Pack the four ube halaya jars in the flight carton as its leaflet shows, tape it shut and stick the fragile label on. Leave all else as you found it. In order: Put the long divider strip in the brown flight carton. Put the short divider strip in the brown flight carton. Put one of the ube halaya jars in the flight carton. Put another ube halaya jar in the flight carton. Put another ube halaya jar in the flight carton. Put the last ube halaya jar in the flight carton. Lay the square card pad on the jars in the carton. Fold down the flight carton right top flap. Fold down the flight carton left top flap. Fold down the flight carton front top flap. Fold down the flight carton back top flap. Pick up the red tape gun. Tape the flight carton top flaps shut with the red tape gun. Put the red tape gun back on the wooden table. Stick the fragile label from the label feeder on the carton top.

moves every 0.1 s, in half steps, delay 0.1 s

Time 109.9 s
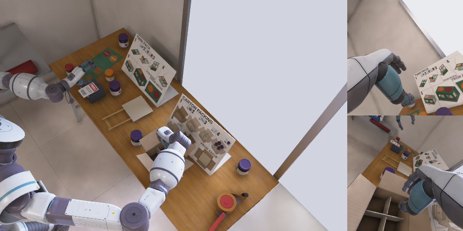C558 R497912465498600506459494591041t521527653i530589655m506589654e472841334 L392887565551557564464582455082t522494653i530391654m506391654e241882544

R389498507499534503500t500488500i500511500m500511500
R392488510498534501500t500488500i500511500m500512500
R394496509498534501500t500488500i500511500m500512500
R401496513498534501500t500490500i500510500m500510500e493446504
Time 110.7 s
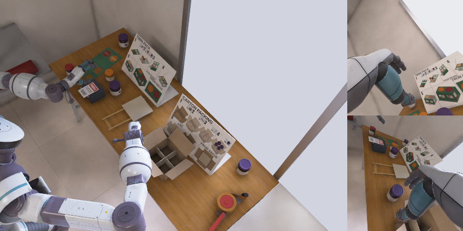C558 R459912472500600503509497600084t521506653i530610655m506610654e471824338 L392887565551557564464582455082t522494653i530391654m506391654e241882544

R520544580498536501500e511510599
R534546584497536499500e509518604
R526532561499524498500e505514572
R513512527
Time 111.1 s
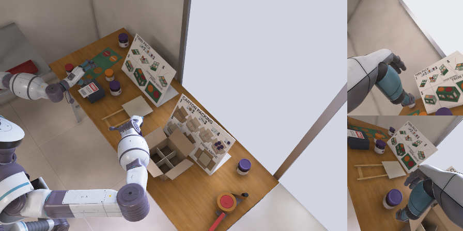C558 R463920488499600499533501594085t521506653i530610655m506611654e473826357 L392887565551557564464582455082t522494653i530391654m506391654e241882544

hold
R501496497
R499500498500502500500
R501502502t500498500i499502500m500496499
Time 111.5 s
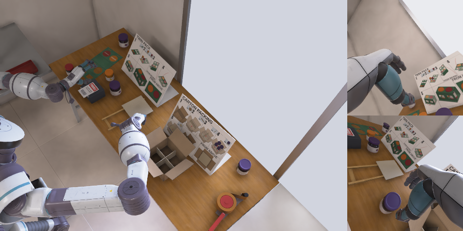C558 R463921489500600500535500594085t521506653i530611655m506611654e473827358 L392887565551557564464582455082t522494653i530391654m506391654e241882544

Rt500493501i497508501m500475491
Rt500487500i494511500m501455472
Rt500484499i493511499m502452454
Rt501488498i495511497m502469449
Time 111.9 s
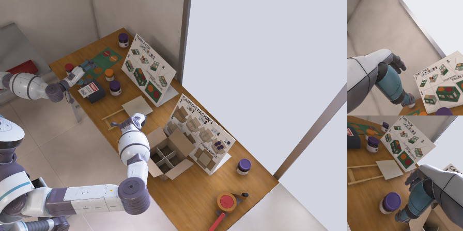C558 R464921490500600500536500593081t521496654i525620655m507576637e473827358 L392888565551557564464582455082t522494653i530391654m506391654e241882544

hold
Rm501499486
Rt500499500m500499496
hold
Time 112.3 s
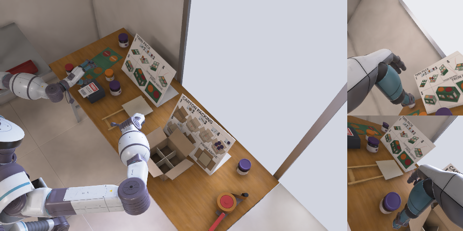C558 R464921490500600500536500593085t522487652i522629653m508555595e473827358 L392887565551557564464582455082t522494653i530391654m506391654e241882544

hold
hold
R500506500i500498501
R499532503t500503501i500489502
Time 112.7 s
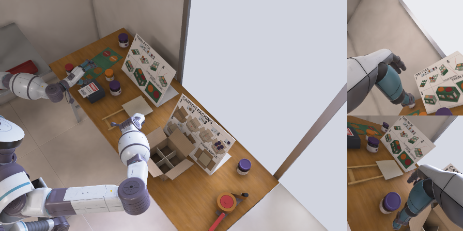C558 R464921490500600500536500593085t521486652i522629653m508554593e473827358 L392887565551557564464582455082t522494653i530391654m506391654e241882544

R497560505t500507501i500486502
R498570507t500510501i500485501e505536522
R500562506t500511501i500495500
R499550503t499510500i499496500
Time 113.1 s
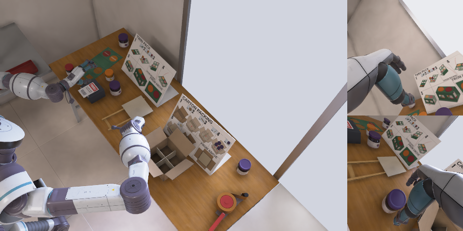C558 R463934491500600500536500593067t522497653i522613655m508554593e474834362 L392888565551557564464582455082t522494653i530391654m506391654e241882544

R499542498t500501500
R499524498t500503501i500492501m500500498
R500510500t500501500i500499500m500500499
Rt500503500
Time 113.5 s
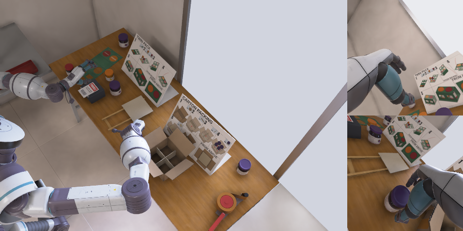C558 R463940491500600500536500593060t521501654i521608655m508554592e474838362 L392887565551557564464582455082t522494653i530391654m506391654e241882544

Rt500501499m500500501
Rt500502500
Rt500501500i500498500
Rt500511500i501488500m500500498
Rt500501500i500499500m501500500
